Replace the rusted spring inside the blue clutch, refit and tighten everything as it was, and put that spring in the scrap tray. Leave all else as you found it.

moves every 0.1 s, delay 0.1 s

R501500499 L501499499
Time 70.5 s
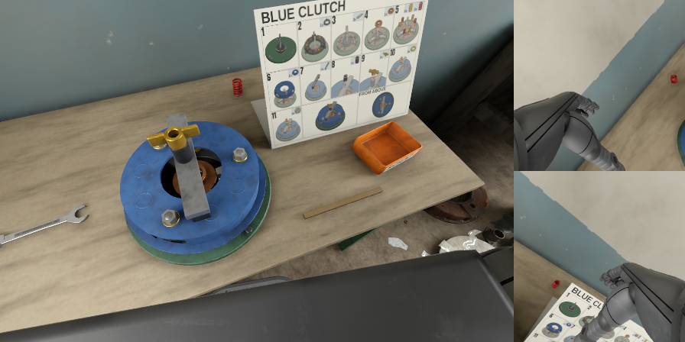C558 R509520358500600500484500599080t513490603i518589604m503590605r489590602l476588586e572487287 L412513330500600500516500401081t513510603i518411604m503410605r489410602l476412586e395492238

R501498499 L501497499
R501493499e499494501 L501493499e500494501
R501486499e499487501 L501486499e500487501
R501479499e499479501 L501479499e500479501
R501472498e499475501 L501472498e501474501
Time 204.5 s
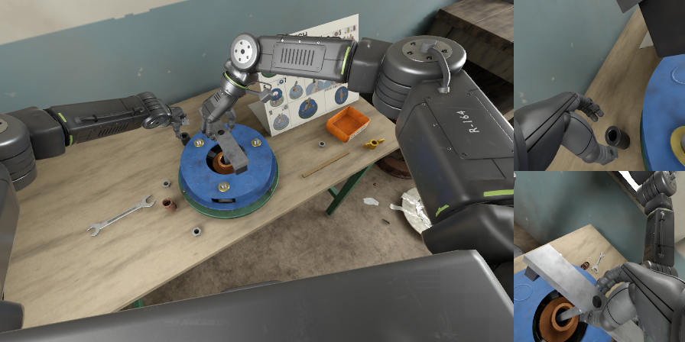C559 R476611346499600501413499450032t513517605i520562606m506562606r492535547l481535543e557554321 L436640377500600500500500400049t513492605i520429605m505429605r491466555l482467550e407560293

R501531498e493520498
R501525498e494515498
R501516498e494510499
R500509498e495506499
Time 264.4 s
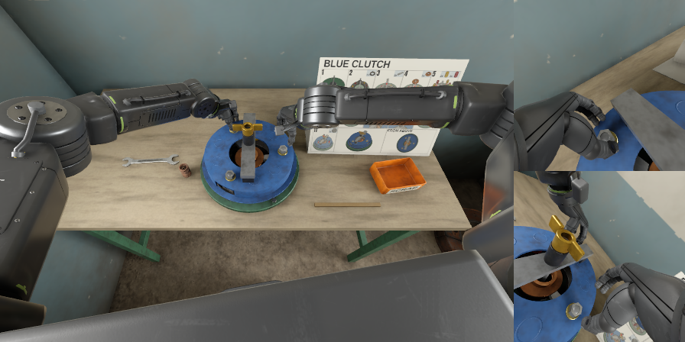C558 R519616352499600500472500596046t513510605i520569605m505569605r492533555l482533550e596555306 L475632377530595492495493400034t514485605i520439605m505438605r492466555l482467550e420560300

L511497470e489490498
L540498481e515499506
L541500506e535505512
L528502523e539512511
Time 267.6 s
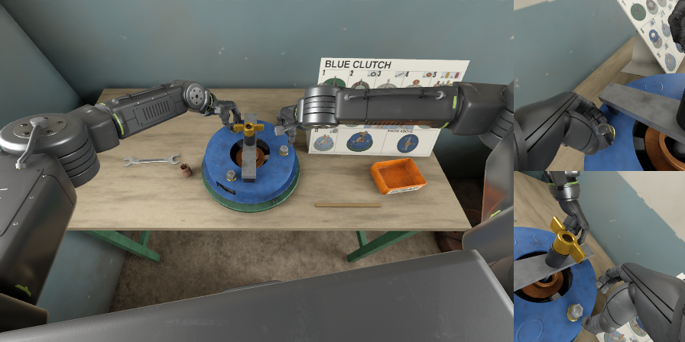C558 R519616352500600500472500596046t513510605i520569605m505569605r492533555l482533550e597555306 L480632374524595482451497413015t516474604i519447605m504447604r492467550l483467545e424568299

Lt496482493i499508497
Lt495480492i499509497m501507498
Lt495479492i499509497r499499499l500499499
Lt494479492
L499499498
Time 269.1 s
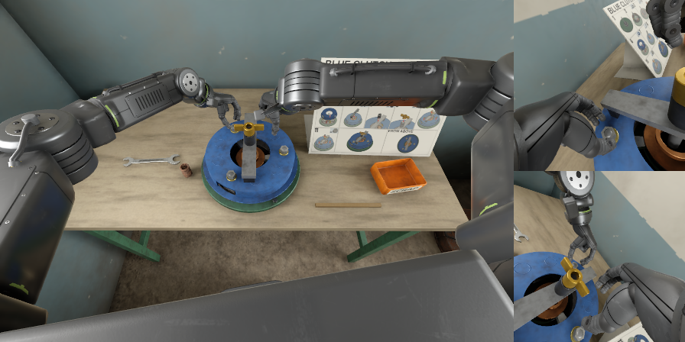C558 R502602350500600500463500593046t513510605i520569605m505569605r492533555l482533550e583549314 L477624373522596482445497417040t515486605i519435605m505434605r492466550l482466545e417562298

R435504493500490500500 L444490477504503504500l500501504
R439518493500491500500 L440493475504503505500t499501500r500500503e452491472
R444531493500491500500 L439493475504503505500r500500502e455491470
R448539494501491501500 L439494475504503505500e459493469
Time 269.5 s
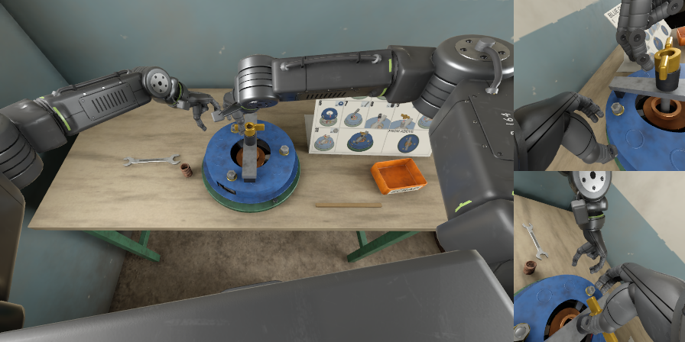C558 R481605348501600499453501588046t513510605i520569605m505569605r492533555l482533550e566552320 L459621366517598487442499418047t513490604i519431605m505431605r492466554l482468549e401559289

R450543494501492501500 L439494475504503505500e462496467
R451545494501492501500 L439494475504503505500e465496466
R451545494500492501500 L439495475504503505500e469497467
R451544494500492501500 L439494476504503505500e472497466
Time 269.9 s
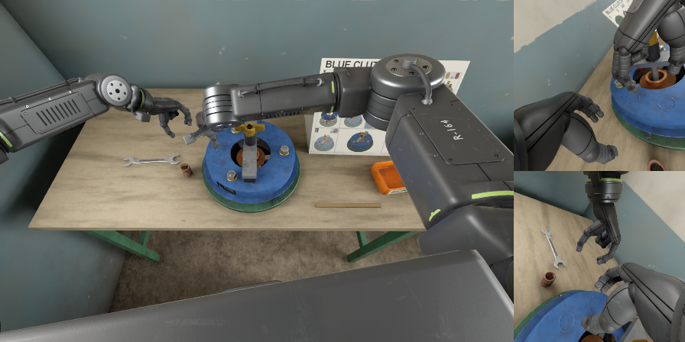C558 R464619347500600500444501583047t513510605i520569605m505569605r492533555l482533550e549561321 L438619358511599491440500420047t513490605i519431605m505431605r492467555l482468550e388557277

R454542494501493501500 L440494476504503505500e475496466
R459538495501493501500 L441494476504503505500
R466532496501494501500 L444494477504503505500
R474525497501495501500 L450495479504503505500
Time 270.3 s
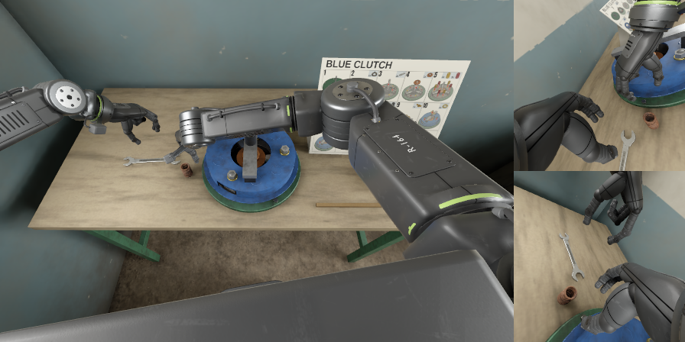C558 R448633345500600499437501578047t513510605i520569605m505569605r492533555l482533550e535569317 L417617351505600496437500422047t513490605i519431605m505431605r492467555l482468550e380555264

R483518498 L458495483503502504500
R492510499 L467497486502502503500
L478497490501501502500
L489498494
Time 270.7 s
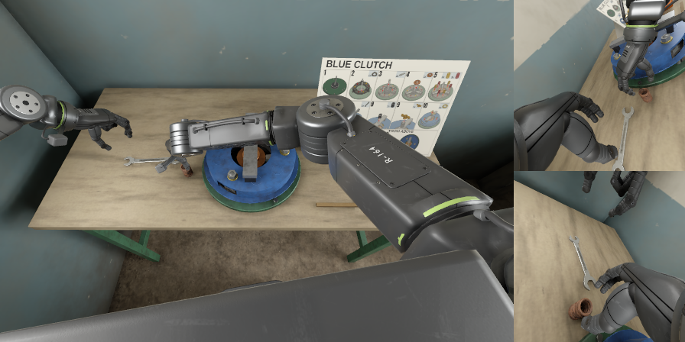C558 R442639345500600500435500576047t513510605i520569605m505569605r492533555l482533550e530572315 L403616345501600500435501424047t513490605i519431605m505431605r492467555l482468550e376556257

R502500499500500500500
Lm501500500
R501499499
hold
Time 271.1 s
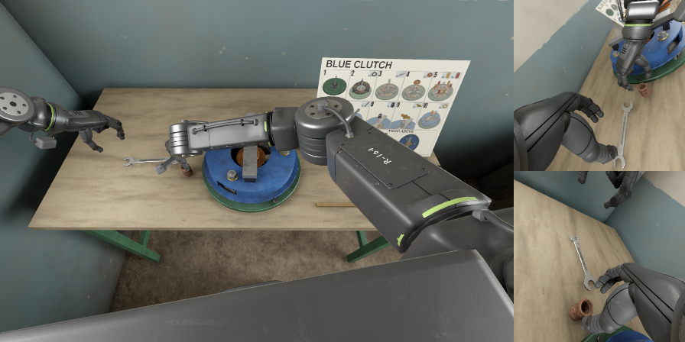C558 R442639345500600500435500576047t513510605i520569605m505569605r492533555l482533550e529572315 L401616345500600500435500424047t513490605i519431605m505431605r492467555l482468550e376555257

hold
hold
R503499499
L503498499
hold
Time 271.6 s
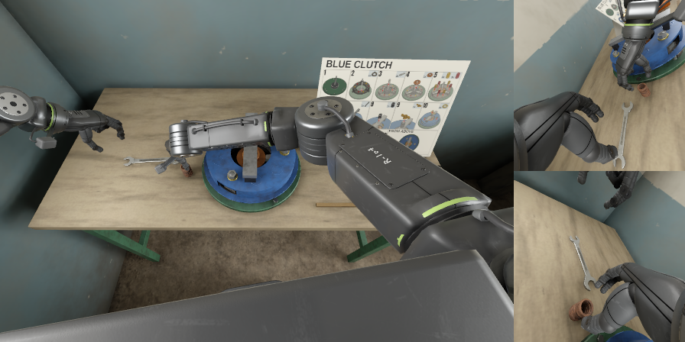C558 R442639345500600500435500576047t513510605i520569605m505569605r492533555l482533550e530572315 L401616345500600500435500424047t513490605i519431605m506431605r492467555l482468550e376555257

R502499499
hold
hold
R501508499t500505500i500495500m500495500e498512495
R500517499e497522490
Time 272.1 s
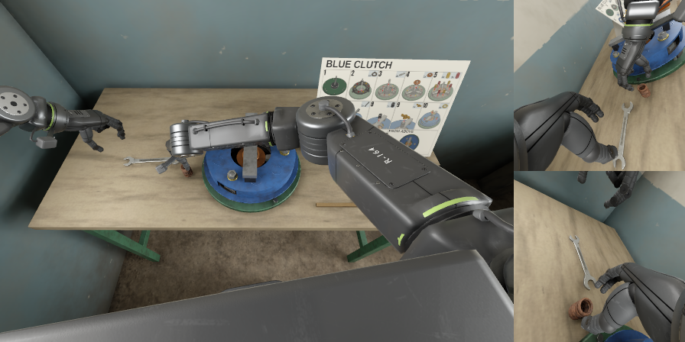C558 R442639345500600500435500576045t513511605i520568605m505568605r492533555l482533550e530573315 L401615345500600500435500424047t513490605i519431605m506431605r492467555l482468550e376555257

R501524499i500495500m500495500e496528487
R501525499t500504500i500495500m500495500e496527486
R502519499t500505500i500495500m500495500e496521489
R502513499i500495500m500495500e497515491
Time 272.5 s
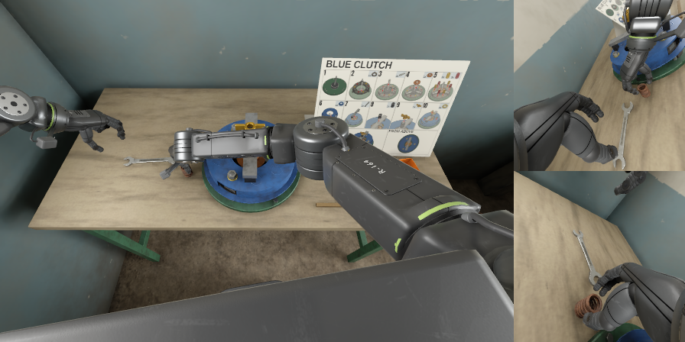C558 R442647345500600500435500576032t513516605i520561605m505561605r492533555l482533550e529582311 L401616345500600500435500424047t513490605i519431605m506431605r492467555l482468550e376555257

Rt500505500i500495500m500495500e498509495
Rt500505500i500495500m500495500
Rt500506500i500494500m500499500
Rt500502499i500499499m500499499
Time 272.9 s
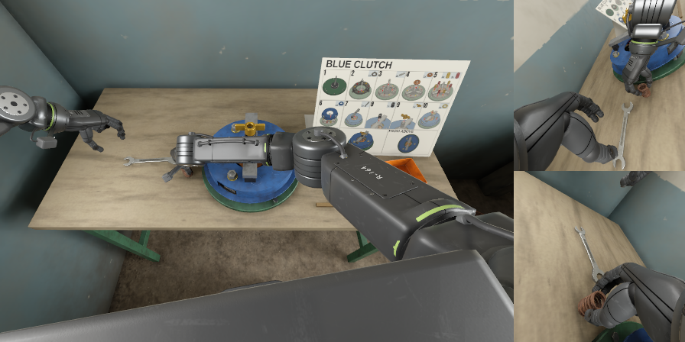C558 R442649345500600500435500576024t513520605i520556606m505557606r492533555l482533550e529584310 L401615345500600500435500424047t513490605i519431605m506431605r492467555l482468550e376555257

Rt500508498i499498499m500496499
R501499499t501513497i499495499m500493498r500500498l501500498
R501496499t501511497i499495499m500494498
R501493499r500500497e500501499
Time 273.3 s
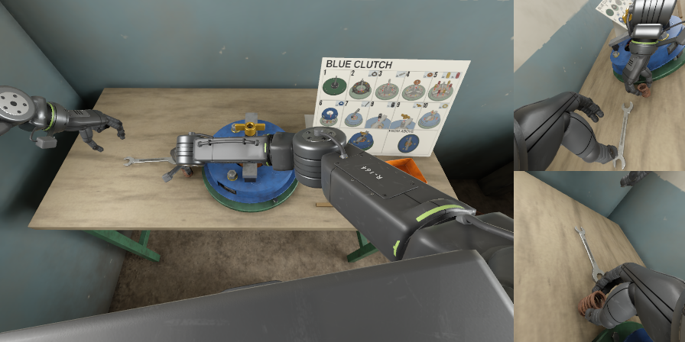C558 R442649345500600500435500576023t513521605i520556606m505557606r492533554l482533548e529584310 L401615345500600500435500424047t513490605i519431605m506431605r492467555l482468550e376555257

R501488499l501500498
R503483499r500500498
R510472499500499500500
R519461499t500511498r500500498l500500498
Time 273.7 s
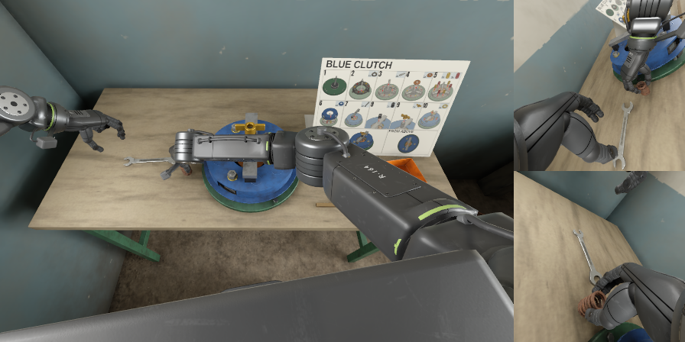C558 R443644345500600500435500576023t513521604i520556605m505557605r492533551l483533546e531583311 L401616345501600500435500424047t513490605i519431605m506431605r492467555l482468550e376555257

R528451498500498500500t500513497i499495499m500494498r500500498
R535445498500498500500t501514496i499494498m500493497r500500498l500500498
R541444498500497500500r500501498l500501499e545474516
R544445498l500501499e547467515
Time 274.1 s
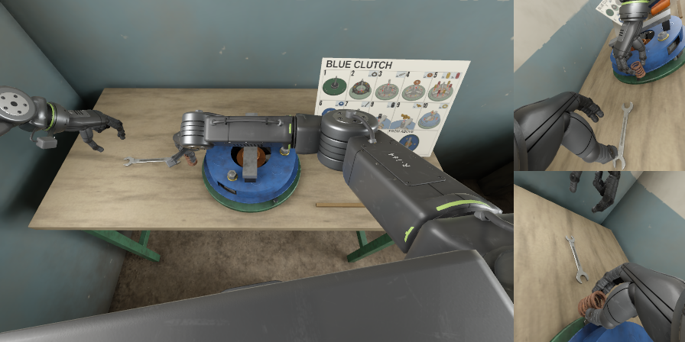C558 R453627345500600500433500574022t513521604i520556605m506557605r492533549l483533544e545576317 L401616345501600500435500424047t513490605i519431605m506431605r492467555l482468550e376555257

R548448498500497500500e548464512 L501499499
R550450497499497500500
R552451497499497499500r499501499l500501499
R552451497499497499500
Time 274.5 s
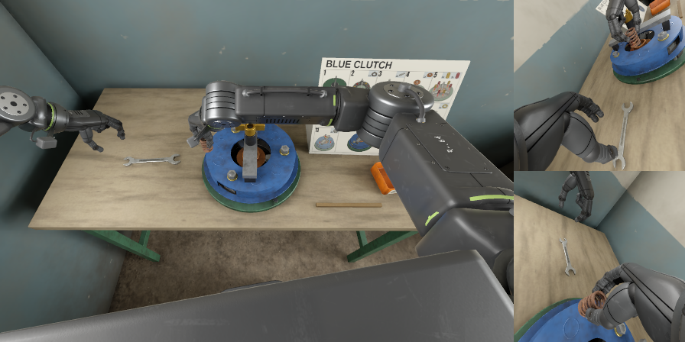C558 R469610344499600500431499572022t513521604i520556605m506557605r492534548l482534543e562565319 L401616345501600500435500424047t513490605i519431605m506431605r492467555l482468550e376555257

R554454497499497499500
R556460498499496500500
R561474498500496500500
R565490497500496500500e558489475
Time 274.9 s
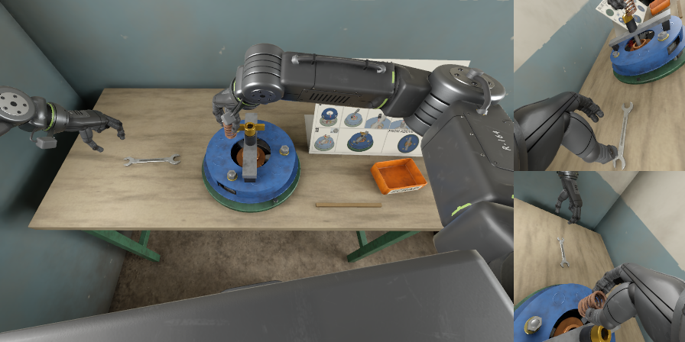C558 R487596344499600500428499569022t513521604i520556605m506557605r491535548l482535543e580559316 L401616345501600500435500424047t513490605i519431605m506431605r492467555l482468550e376555257

R568505497500496500500e558500468
R569514497499496499500
R569520497499496499500
R568521497499496499500
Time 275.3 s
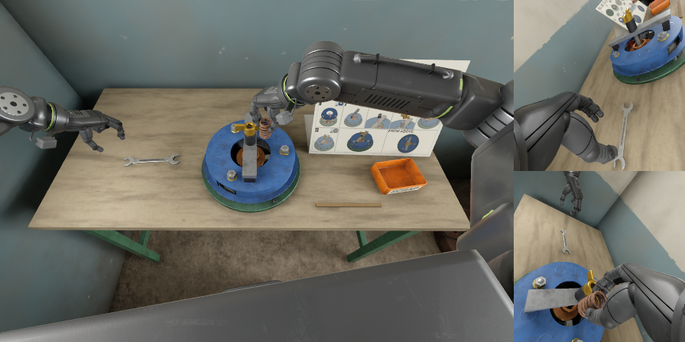C558 R510599343500600500425500566022t513521604i520556605m506557605r491535548l482535543e599559304 L401616345501600500435500424047t513490605i519431605m506431605r492467555l482468550e375555257

R567521497500496500500
R566521498500496500500
R566521497500496500500
R566521497
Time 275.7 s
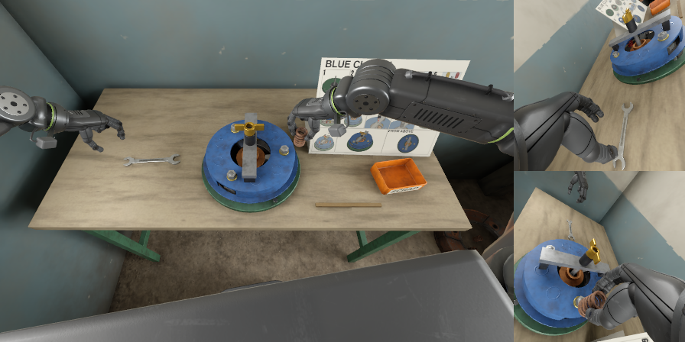C558 R532607343499600500421499562022t513521604i520556605m506557605r491535548l482535543e614558288 L401616345500600500435500424047t513490605i519431605m506431605r492467555l482468550e375555257

R567521497500497500500
R566521497500496499500
R566521498500496499500
R566521498500496499500
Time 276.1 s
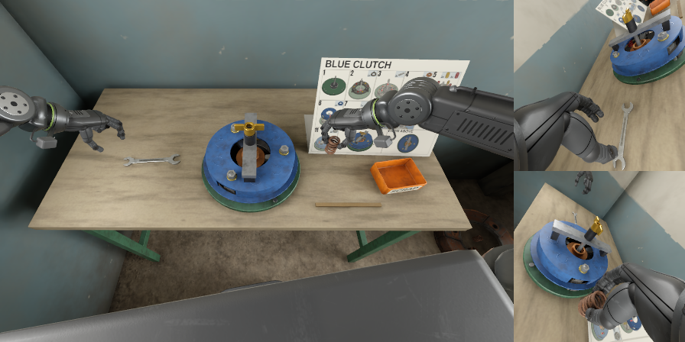C558 R555614342500600500419500559022t513521604i520556605m506557605r491535548l482535543e621555274 L401615345500600500435500424047t513490605i519431605m506431605r492467555l482468550e375556257

R566521498500496500500
R566521497500496500500
R566521497500496500500
R566521497500496499500
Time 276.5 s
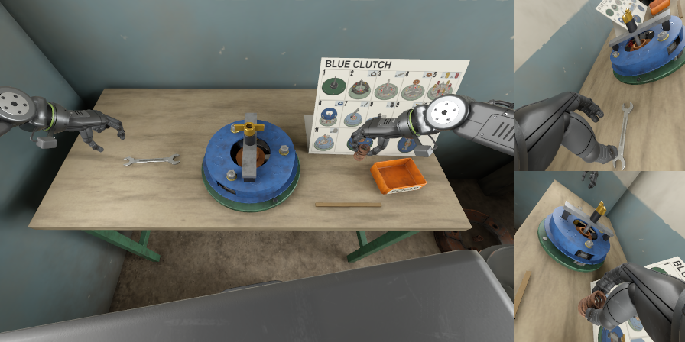C558 R577622342499600500416499555022t513521604i520556605m506557605r491535548l482535543e624552267 L401616345500600500435500424047t513490605i519431605m506431605r492467555l482468550e375556257

R566520497500496499500
R564520497500496499500
R559518497501496499500
R552516498
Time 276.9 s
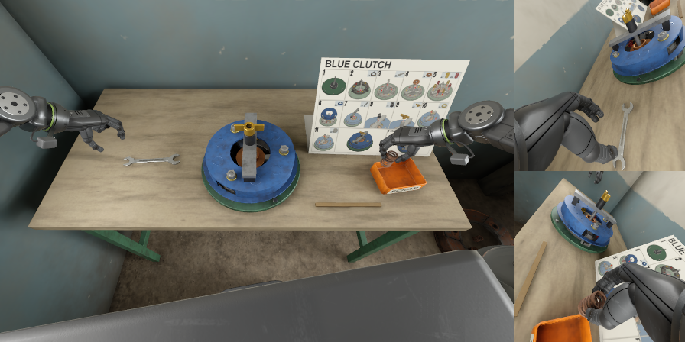C558 R599629341499600499414500551022t513521604i520556605m506557605r491535548l482535543e624552265 L400615345500600500435500424047t513490605i519431605m506431605r492467555l482468550e375556257

R541513498501497499500
R531510498
R518506498
hold
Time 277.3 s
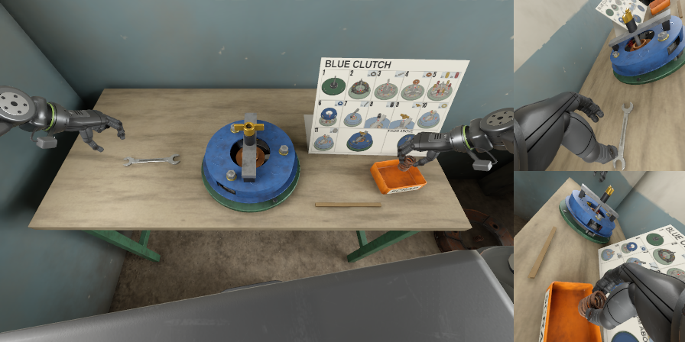C558 R611633341500600500413500549022t513521604i520556605m506557605r491535548l482535543e624554267 L400615345500600500435500424047t513490605i519431605m506431605r492467555l482468550e375556257

hold
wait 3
R499499499
R498499499
hold
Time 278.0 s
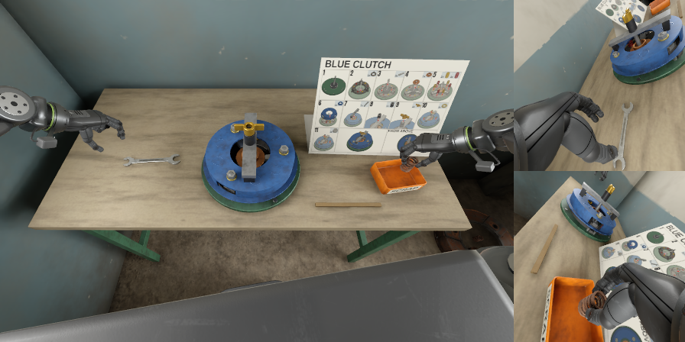C558 R612633341500600500413500549022t513521604i520556605m506557605r491535548l482535543e624555267 L400615345500600500435500424047t513490605i519431605m506431605r492467555l482468550e375556257

hold
hold
R499516498
R499532497
R499539497
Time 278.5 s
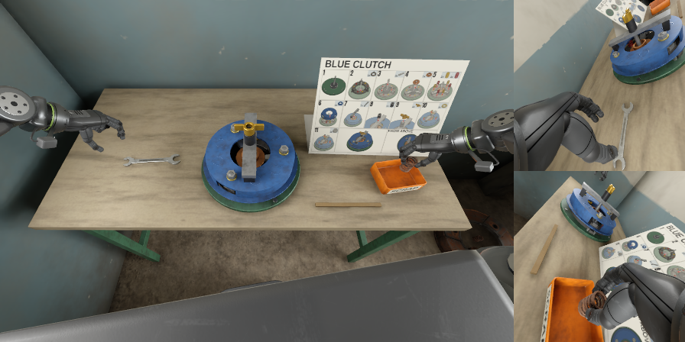C558 R611636341500600500413500549022t513521604i520556605m506557605r491535548l482535543e623556269 L401615345500600500435500424047t513490605i519431605m506431605r492467555l482468550e375556257

R500533497500500500500e494515514
R499522497e495508511
R499514498e496506508
R499506498
